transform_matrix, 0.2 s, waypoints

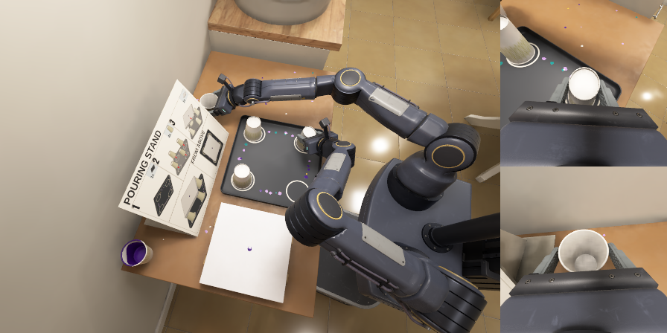R 851 -212 56, 81 13 -57, 16 -99 0, 92. L 439 -225 61, 51 -57 -65, -75 -66 -1, 53. Base. Camera 471 313 838, 14 -39 -91, -93 -37 2
right matrix: 0.563 0.161 0.810 0.851 0.094 -0.987 0.131 -0.212 0.821 0.002 -0.571 0.056; gripper: 0.092
left matrix: 0.421 -0.752 0.507 0.439 -0.490 -0.659 -0.571 -0.225 0.764 -0.008 -0.646 0.061; gripper: 0.053
base: 0.000 0.000 0.000

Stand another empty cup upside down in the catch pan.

right matrix: 0.565 0.159 0.810 0.851 0.089 -0.987 0.132 -0.212 0.821 -0.002 -0.572 0.056; gripper: 0.061
left matrix: 0.424 -0.746 0.513 0.439 -0.485 -0.665 -0.567 -0.225 0.765 -0.009 -0.644 0.061; gripper: 0.081
